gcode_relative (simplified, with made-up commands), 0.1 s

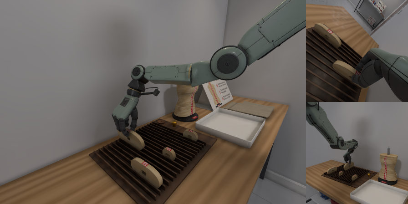R 712 163 89, 7 -15 -99, 11 98 -14, 1, tips 20 41 148, 22 70 150, 8 53 85, -13 49 75. Camera 285 552 416, 57 -76 -31, -81 -59 -2

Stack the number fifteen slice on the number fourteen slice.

G91 G1 X0.0 Y0.1 Z10.4 A0.0 B0.0 C0.0 S0.0
M100 (middle) 0.0 0.1 -0.9
M100 (ring) 0.0 0.0 -1.3
